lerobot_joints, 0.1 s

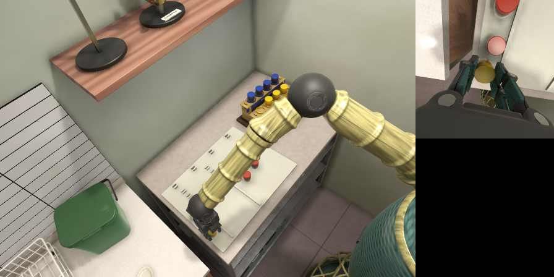R joints 129 -14 46 92 -38 -47 76, 632 270 91, 1 0 -100, -14 -99 0, 36. Torso joints 662. Base. Camera 274 438 1123, 51 -38 -77, -74 -65 -16
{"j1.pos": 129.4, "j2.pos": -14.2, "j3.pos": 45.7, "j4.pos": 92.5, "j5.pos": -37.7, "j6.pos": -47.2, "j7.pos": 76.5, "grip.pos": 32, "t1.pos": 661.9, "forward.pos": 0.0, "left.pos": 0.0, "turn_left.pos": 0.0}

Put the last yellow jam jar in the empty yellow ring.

{"j1.pos": 131.6, "j2.pos": -9.9, "j3.pos": 46.6, "j4.pos": 94.4, "j5.pos": -37.8, "j6.pos": -49.8, "j7.pos": 74.7, "grip.pos": 29, "t1.pos": 661.1, "forward.pos": 0.0, "left.pos": 0.0, "turn_left.pos": 0.0}
